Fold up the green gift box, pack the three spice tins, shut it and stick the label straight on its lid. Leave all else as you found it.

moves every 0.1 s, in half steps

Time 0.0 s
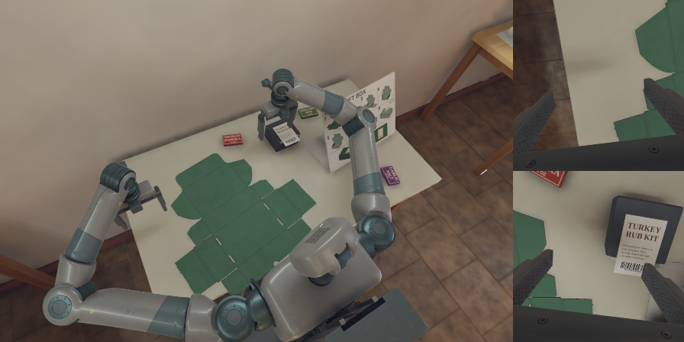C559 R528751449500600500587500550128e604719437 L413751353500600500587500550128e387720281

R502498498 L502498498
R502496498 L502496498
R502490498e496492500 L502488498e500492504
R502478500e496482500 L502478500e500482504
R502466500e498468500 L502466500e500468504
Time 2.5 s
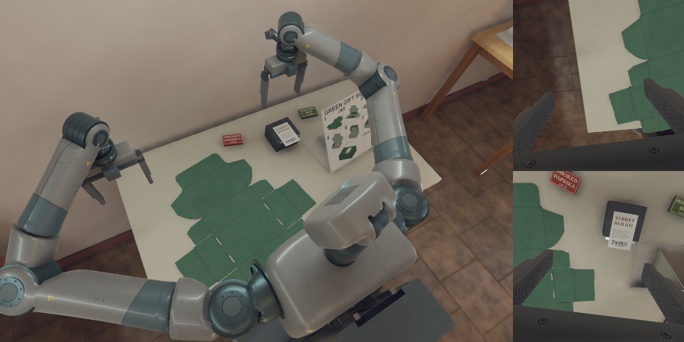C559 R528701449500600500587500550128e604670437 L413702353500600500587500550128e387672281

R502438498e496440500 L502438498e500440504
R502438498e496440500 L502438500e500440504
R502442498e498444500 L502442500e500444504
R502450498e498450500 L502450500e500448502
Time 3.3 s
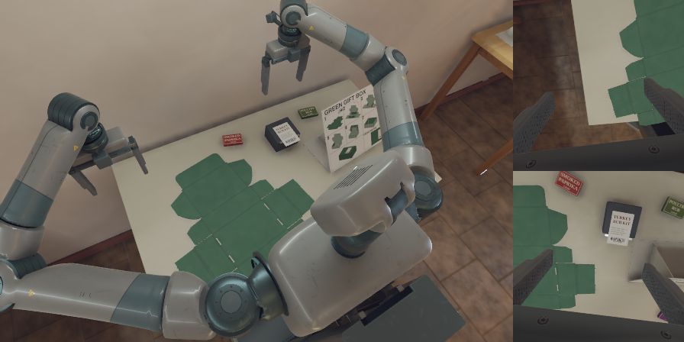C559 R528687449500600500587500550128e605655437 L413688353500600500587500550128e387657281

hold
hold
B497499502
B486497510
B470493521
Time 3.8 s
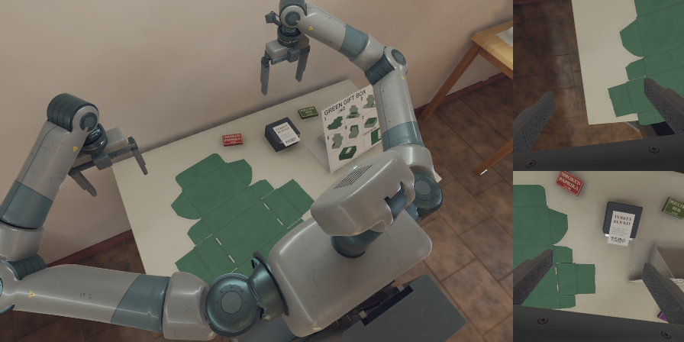C559 R527688449500600500586500551128e604655436 L413688351501600499586500551128e389656278

B456490530
B447487536
B445487537
B451488534
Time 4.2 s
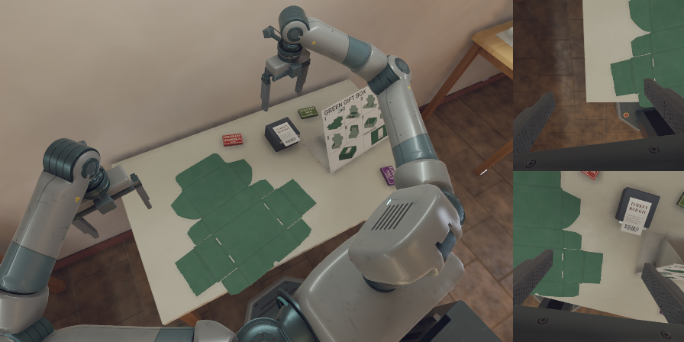C559 R527686431500600500582500558128e604655425 L421687325500600500582500558128e404656247

B464491526
B480495515
hold
hold
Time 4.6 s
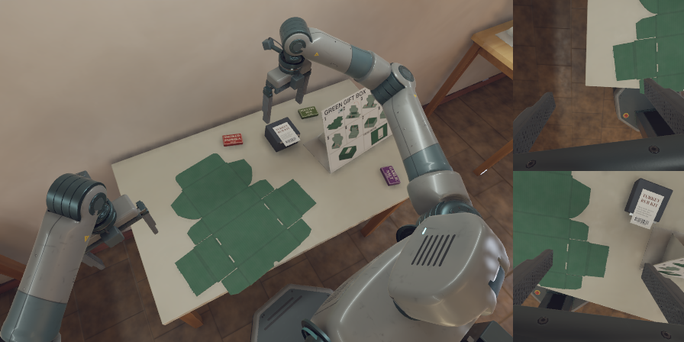C559 R527687420500600500578500563128e604655420 L429687307500600500578500563128e414657233

hold
hold
R511490491
hold
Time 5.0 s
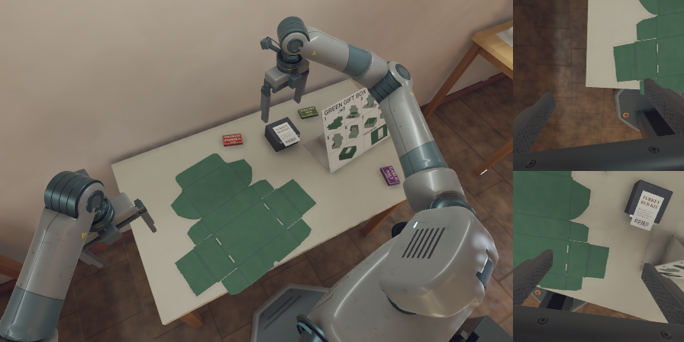C559 R527687421500600500578500563128e604655420 L428687308500600500578500563128e413656233

hold
hold
hold
hold
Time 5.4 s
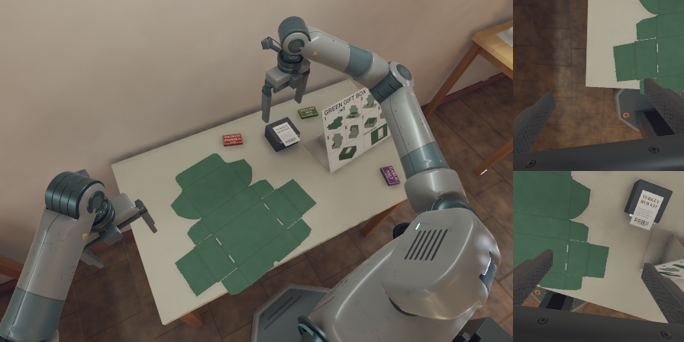C559 R527687421500600500578500563128e604655420 L428688308500600500578500563128e414656233

hold
hold
hold
R485498483493502509500e498496500 L521504516504496494500e501494508
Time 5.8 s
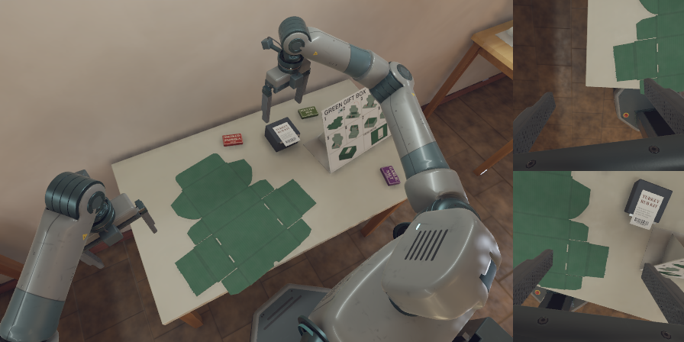C559 R527687421500600500578500563128e604655420 L428687308500600500578500563128e413656233

R463494461483502517500e502488500 L545512535509490485500e501490510
R430484425468506531500e508472499 L585522566514480471500e501486518
R401468393453510542497e506474498 L625526591519470456500e498498530
R381446369438516551500e498494500 L663524610518460442500e500516548
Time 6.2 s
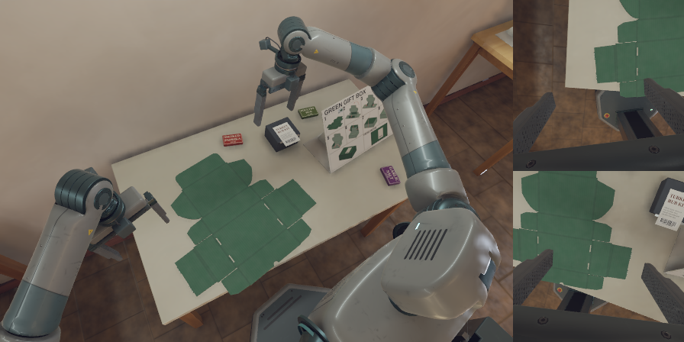C559 R518685412487598487578518560126e605652420 L438690316512599506571487569128e413655235

R375422357428522554495 L688516618515452429500e499534560
R377396359420526552500 L700502615508446419500e499548560
R385374368416528549500 L701486607499442414500e501552558
R397356384411530543500 L692468595491442412500
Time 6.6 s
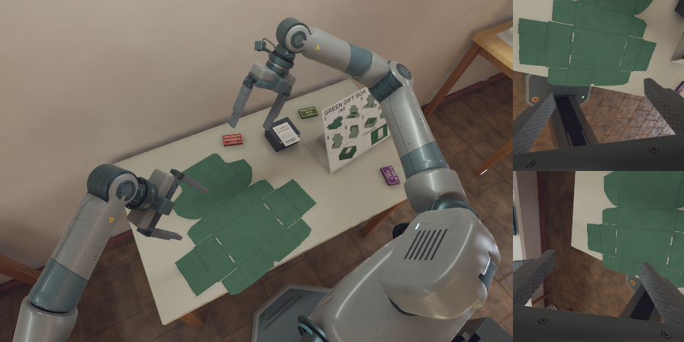C559 R498672390459579455574558534121e603655420 L467692334545587519540461583128e413660244

R408344403409532537495 L679456586483444411500
R416336426406532531500 L663446580475446410500
R422332450406532525500 L648438575469448410500e510554551
R428332478405532521500 L630434570463450411500e512550547
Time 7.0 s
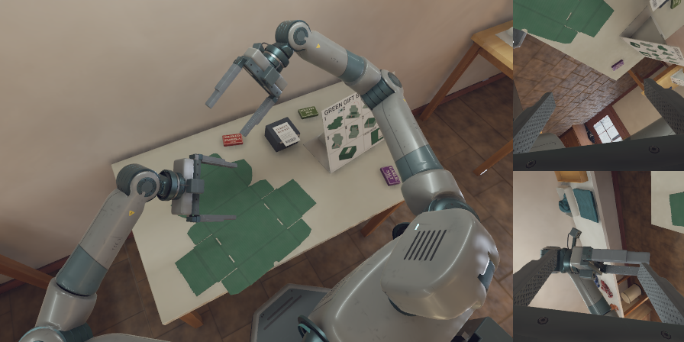C559 R486651377440547435565576494116e599663420 L491686346571565528499461592128e414668252

R434334501405532517495 L616432567457454413500e509546539
R440344525403532514500 L599432564453456413500
R442356549402532510500 L583434566449458416500
R443370573402532506500 L567436567447460416500
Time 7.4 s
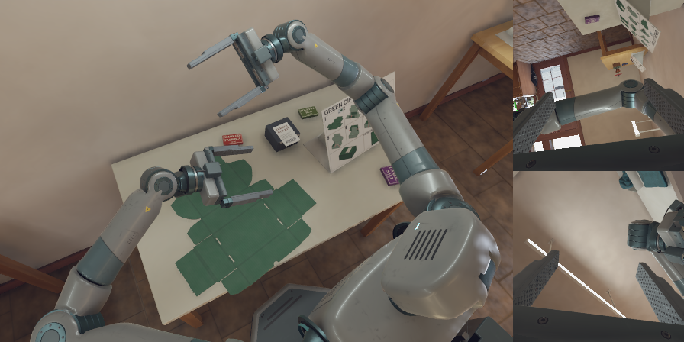C559 R473623379424502435552562442111e596668419 L510675358587532538461498592128e416674259

R445386591402532502495 L555440568443462418497
R446406610404532499500 L543448569441464418500
R450426624404532497500 L534454570439466418500
R451450638403532495500 L522466571439468418500
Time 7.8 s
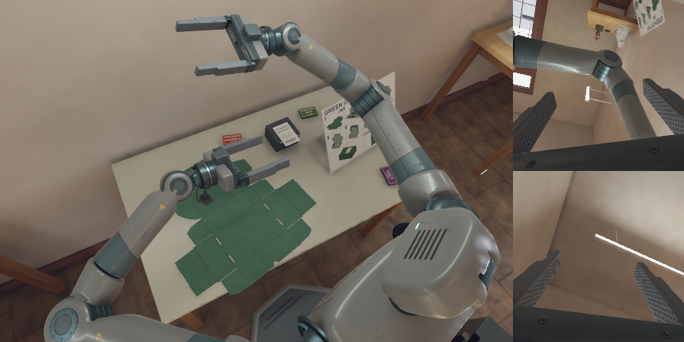C559 R464607394415474455540522411106e594670419 L518667369587507549453545576125e418678264

R453474648403534493496 L512476571438470421500
R454502656405534489500 L504486572438472421500
R456528660405534487500 L498496572436472423500
R460554662407534485500 L493510571436472423500
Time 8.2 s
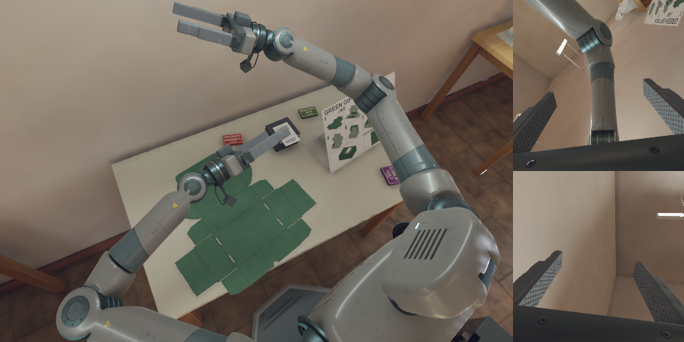C559 R457605415408464483526478406102e596665419 L519664380579492561469580551125e420682269

R464580661406534483496 L487522569436472423500
R470608657408536481500e502428498 L483538566434472423500
R476632650408536479500e490432495 L481548564434472425500
R481658638408538475500e479436492 L478562558434470425500
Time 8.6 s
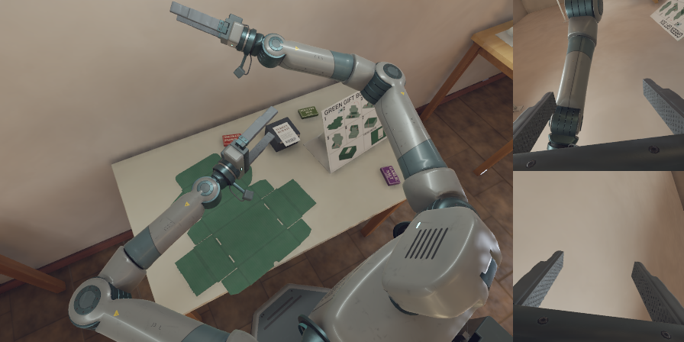C559 R451618439405472516508433426098e598654419 L517667391563486576503599516125e422686274

R488678625410538473496e469440488 L478576552434470425500
R498694608411540471500e465440485 L477590546434468425500
R507706592413540469500 L477600538434466427500
R518714571417540468500 L480612530434464429500
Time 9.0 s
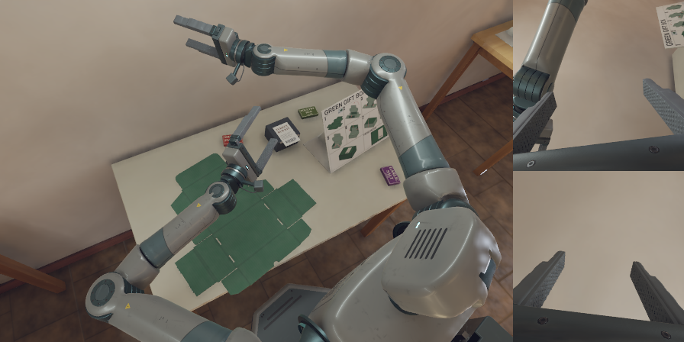C559 R448645459409499542486407467094e594646418 L513680400545494589543589484125e427695278

R524718550419538466496 L481622519434462429500
R535722531423538466500 L485632507434458431500
R541720513425536464500 L488642495435456433497
R550720492429536461500e434498481 L488650479435452435500
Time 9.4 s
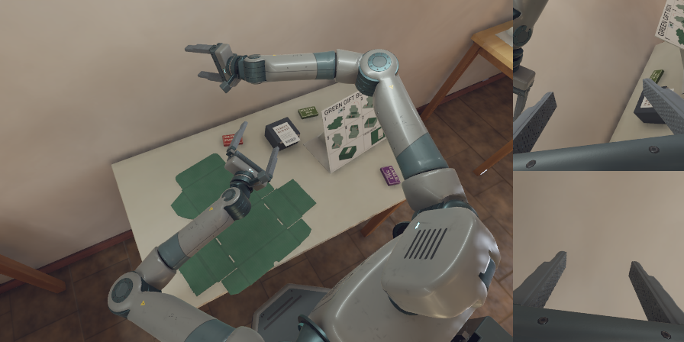C559 R453685468424539552466408520090e586642415 L510702403525516596581551470122e434709281

R556716476431536461497e434514483 L491656465433450437500
R565710457433536459500e439530485 L494660446433444441500
R572708440432536457500e443552488 L497662430434442445500e567582509
R580700426434536455500e445568490 L499662412432436451500e571582507
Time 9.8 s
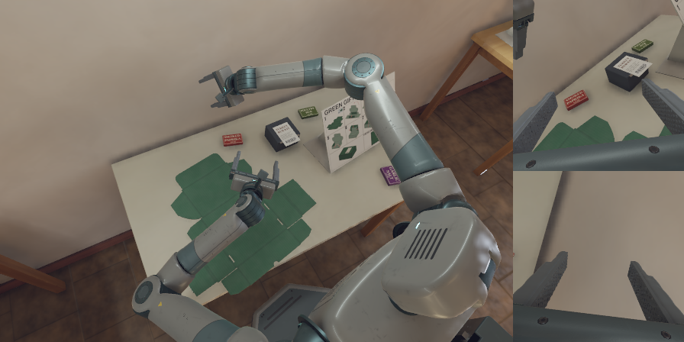C559 R460714465442568545457427553087e578645413 L509724398510541591597515482122e444723282

R585692411434536455496e447578488 L498658394432432455500e574578502
R592682395436534453500e449582486 L498652372433428463500e578578500
R595670384438534451500e449586484 L501644354434426471500e582576496
R597650376440532451500e448586480 L498626340436424481500e582572496
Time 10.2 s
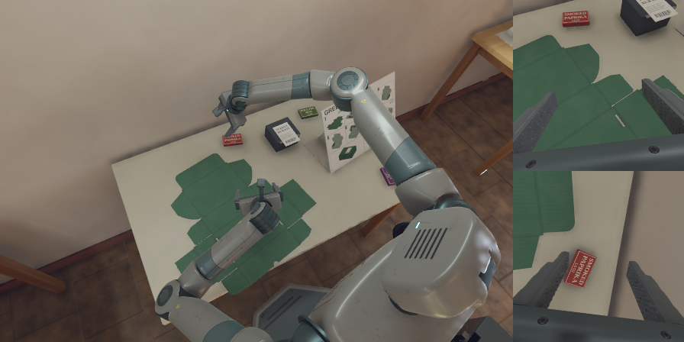C559 R476749449473594522457468584083e572656412 L508752378492574567597489523122e456736282

R593630378446528452497e450584478 L495604338441428491500e572558496
R578598396457522459500 L495574360454440498500e525510518
R560568419467516468500 L496548392464456503500e469452543
R536536449480510479500 L493524434478472506500e450432548
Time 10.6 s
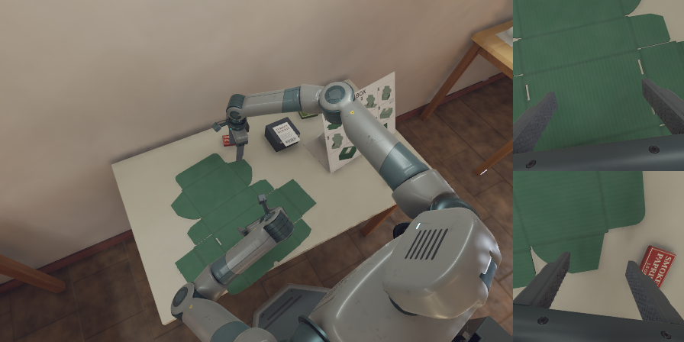C559 R489767433497600499466500594080e566667410 L508766356477589539582496557122e462741283

R518518473 L491510465e460446533
Le481474516
hold
hold
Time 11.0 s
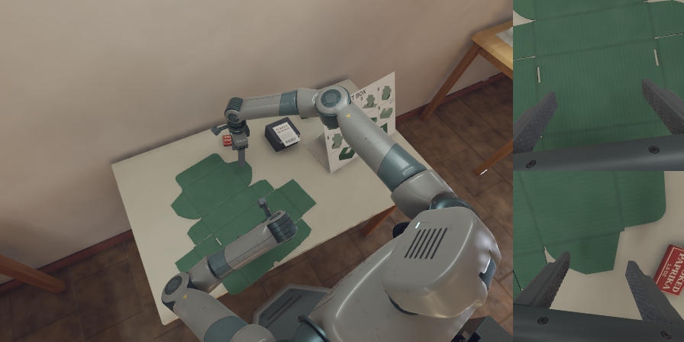C559 R490769429502600494468506595080e565669409 L507768351473590533578500562122e458734287

hold
hold
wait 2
R504496498
hold
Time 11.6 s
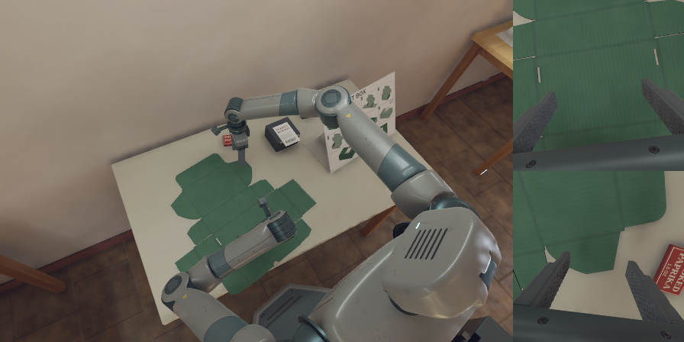C559 R491769429502600494468506595080e565669409 L507768351473591533578500562122e458734287

R504496498
hold
hold
R502508496 L502518498e488492497
R502518496 L502542498e481488493
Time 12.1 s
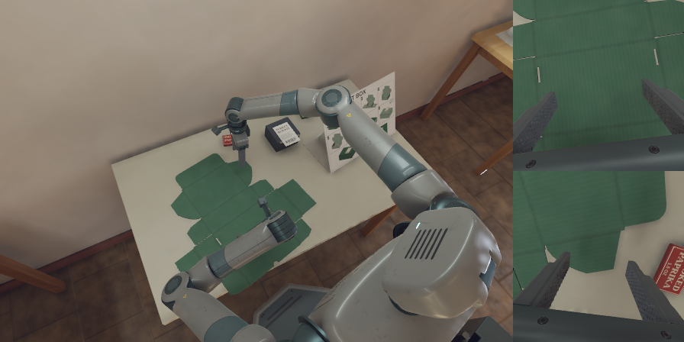C559 R491769429502600494468506595080e565669409 L507768352473591533578500562122e458734287

R502528496 L500570498e483496483
R502534498 L498586496e490508473
R500540498 L500582496e498518468
R502546496 L500570496e500518472
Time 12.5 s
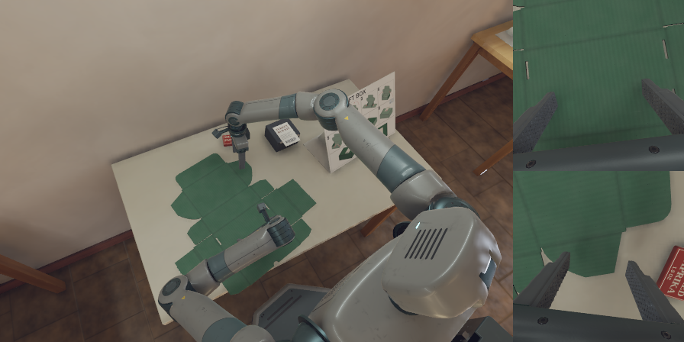C559 R491775429502600494468506595080e564672408 L507780351473591533578501562122e456735284

R502546496 L502552498
R502540496 L502542498
R502534496 L500528498
R500528498 L500522498
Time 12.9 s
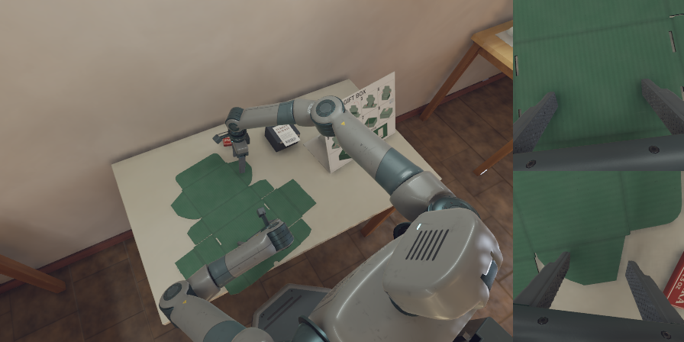C559 R491781429502600494468506595080e562677406 L507786351473590534578500562122e456736282

R500520500
hold
hold
hold
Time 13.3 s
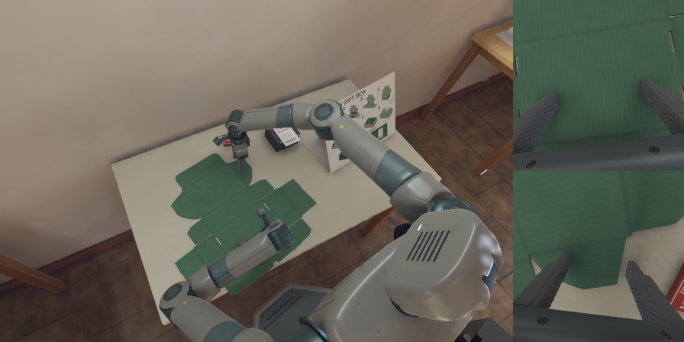C559 R491784429502600494468506595080e562680406 L507786351473590534578500562122e456736281

hold
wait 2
R500498502
hold
hold
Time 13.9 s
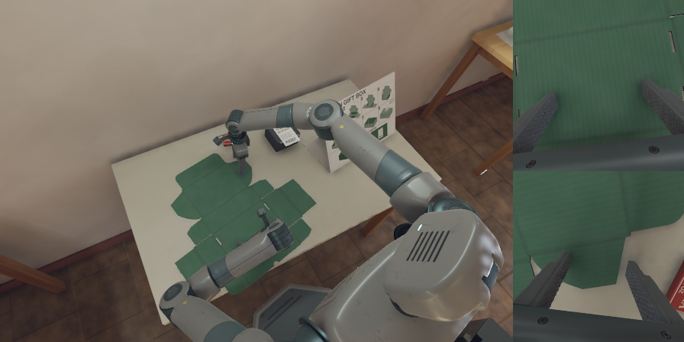C559 R491784429502600494468506595080e562680406 L507786351473590534578500562122e456736282

hold
R500508498 L500520498
R502516496 L500518498
R502522494
R505518492
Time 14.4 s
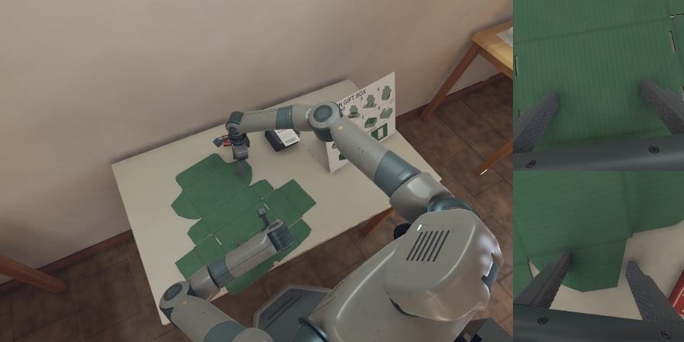C559 R491786429502600494468506595080e561681405 L507786351473590534578500562122e456736282

R507510485
R510504479
R510502479
R507498485
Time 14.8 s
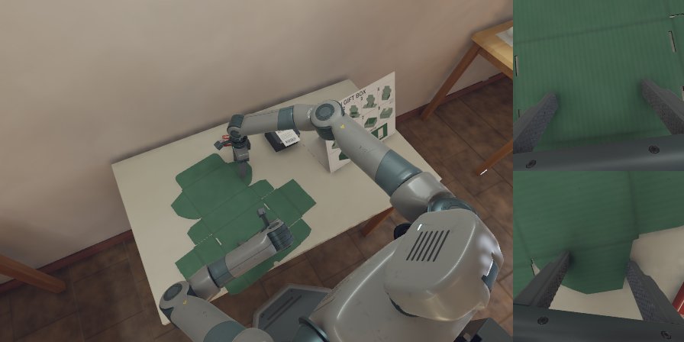C559 R492787427501600496468504595081e563681406 L507786351473590534578500562122e456736282

R505492490
R505486490
R505478490
R507472487
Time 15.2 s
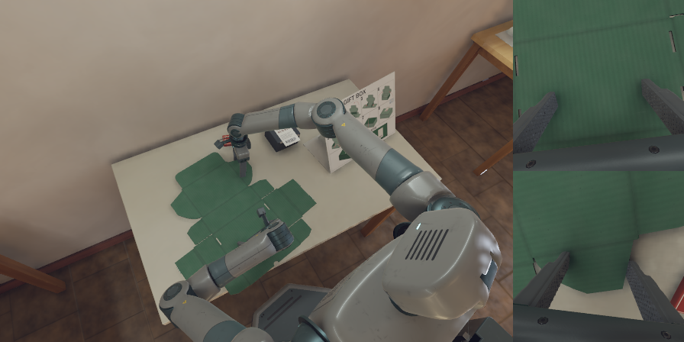C559 R492785427501600496468504595081e564679407 L507786351473590534578500562122e456737282

R507464485e500476506
R509458483e503468508
R510454479
R512458479
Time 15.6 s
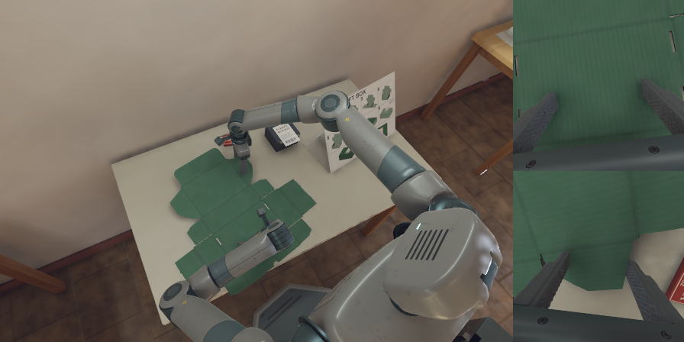C559 R492779426501600496468504595082e566674409 L507786351473590534578500562122e456736281

R507486489
R500522502
R493552513
R489566517
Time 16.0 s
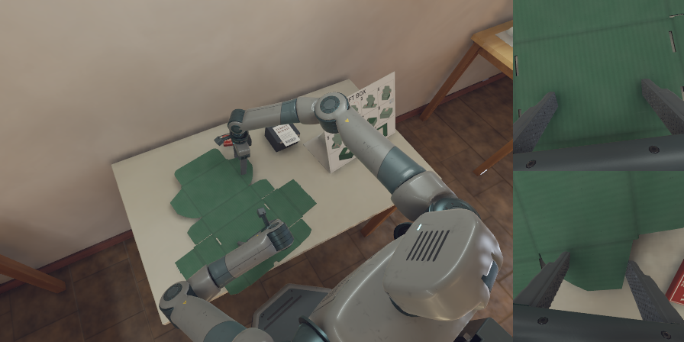C559 R493780426501600495468505595081e565675408 L507786351473590534578500562122e456736281

R491556513
R496540504
R503522492
R507508483500500500500
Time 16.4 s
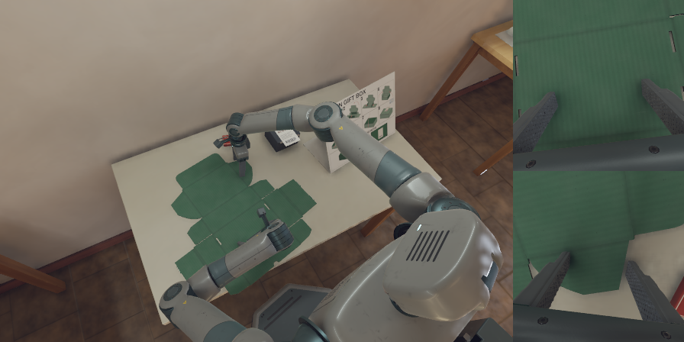C559 R491787428502600495468505595081e562682405 L507786351473590534578500562122e456736282

R509504481
hold
R505500490
hold
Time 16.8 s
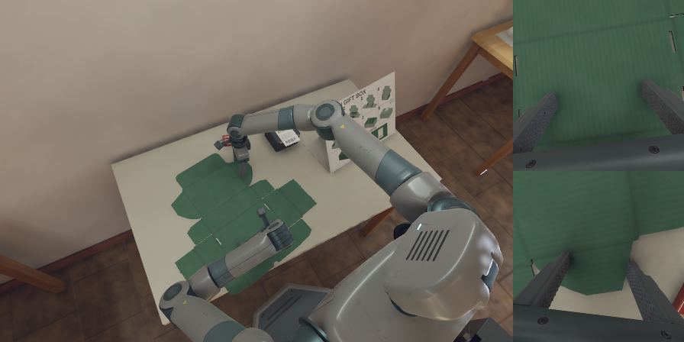C559 R492787427501600495468505595081e563681406 L507786351473590534578500562122e456736281

R503494490
R503490490
R503482490e496488500
R505474490
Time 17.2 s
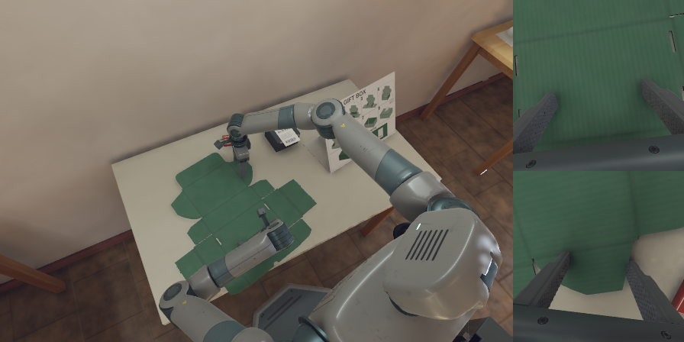C559 R492786427501600495468505595081e564680407 L507786351473590534578500562122e456737282

R507462487
R511452483
R512446479
R516444475
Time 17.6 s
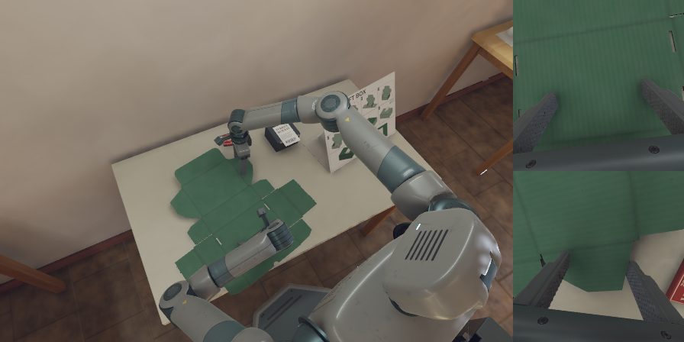C559 R493778426501600496468504595082e566674409 L507786351473590534579500562122e456737282

R520448470
R523450466496498498500e523460514
R529452462496492498500e527454514
R535452455496486500500e535454517
